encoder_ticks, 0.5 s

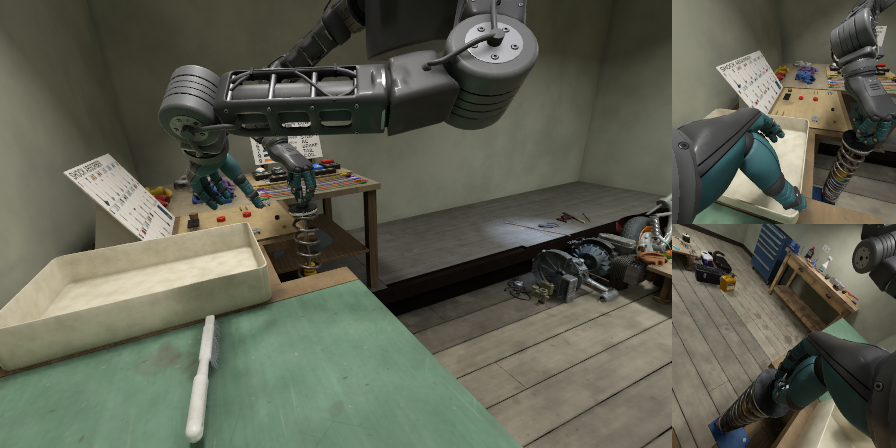R joints 52 37 -91 105 84 -52 -57, 319 -19 972, 0 -1 -100, -44 90 -1, 12, tips 16 32 124, 23 58 125, 6 60 125, -10 41 57. L joints 28 32 -35 84 84 -75 -29, 480 128 1032, -43 -25 -87, -51 86 0, 91, tips 15 6 124, 21 -99 125, 4 -100 125, -13 -99 121. Torso joints 572. Base. Camera 517 737 1182, -33 -88 -35, -93 37 -7
2636,2465,1012,3241,3009,1454,1400,12,16,32,124,23,58,125,6,60,125,-10,41,57,2363,2415,1650,3006,3007,1192,1716,91,15,6,124,21,-99,125,4,-100,125,-13,-99,121,572,0,0,2048

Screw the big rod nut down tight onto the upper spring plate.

2329,2513,1227,3406,2362,1465,2197,0,15,50,118,22,51,123,6,53,122,-10,43,56,2364,2416,1651,3007,3007,1190,1717,91,15,6,124,21,-100,125,4,-100,125,-13,-99,122,571,0,0,2048
